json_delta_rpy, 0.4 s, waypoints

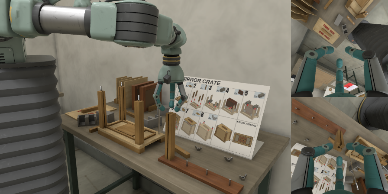R 547 -255 1019, 0 0 -100, -34 94 0, 40, tips 0 -28 146, 25 14 146, -25 14 146. L 378 306 1301, 0 0 -100, 0 -100 0, 34, tips 0 25 147, 22 -13 147, -22 -12 147. Base. Camera 132 -901 1261, 42 87 -26, 90 -44 -1

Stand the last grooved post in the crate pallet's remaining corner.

{"right": {"position": {"x": 1.3, "y": 0.5, "z": -60.0}, "rotation": {"roll": 0.0, "pitch": -0.1, "yaw": 0.0}, "thumb": {"thumb_x": 0.0, "thumb_y": 0.2, "thumb_z": 0.1}, "index": {"index_x": 0.2, "index_y": 0.0, "index_z": -0.1}, "middle": {"middle_x": -0.1, "middle_y": -0.1, "middle_z": -0.1}}, "left": {"position": {"x": 0.2, "y": 0.0, "z": 0.0}, "thumb": {"thumb_x": 0.0, "thumb_y": 0.2, "thumb_z": 0.1}, "index": {"index_x": -0.4, "index_y": 0.6, "index_z": -0.2}, "middle": {"middle_x": 0.4, "middle_y": -0.6, "middle_z": -0.2}}, "base": {"forward": 0.0, "left": -0.1, "turn_left": 0.0}}
